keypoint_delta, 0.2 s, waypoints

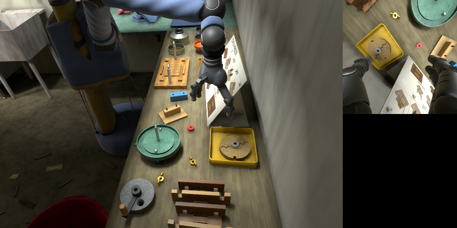R 105 593 701, 1 100 -1, -69 1 73, 143, tips 0 -83 176, 15 82 178, -15 82 178. Base. Camera 796, -6 67 74, 100 9 0

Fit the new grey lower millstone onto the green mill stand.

R483478543494502505499498497t500500500i500500500m500499500 B500500500
